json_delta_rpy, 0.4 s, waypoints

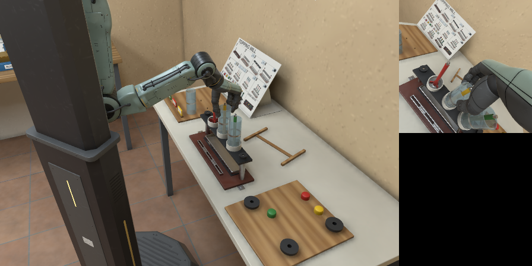R 400 -231 233, 0 0 -100, 93 -37 0, 43, tips 20 25 148, 31 87 150, 8 87 149, -13 51 67. Base. Camera -599 -684 898, 71 40 -58, 48 -88 -2

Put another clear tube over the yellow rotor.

{"arm": {"position": {"x": -0.1, "y": -0.1, "z": -0.3}, "grip": 0.46, "thumb": {"thumb_x": -0.2, "thumb_y": -5.3, "thumb_z": 0.2}, "index": {"index_x": 0.2, "index_y": 4.8, "index_z": 0.1}, "middle": {"middle_x": 0.0, "middle_y": 4.7, "middle_z": 0.2}, "ring": {"ring_x": 0.0, "ring_y": 0.0, "ring_z": -0.1}}, "base": {"forward": 0.3, "left": 0.0, "turn_left": 0.0}}
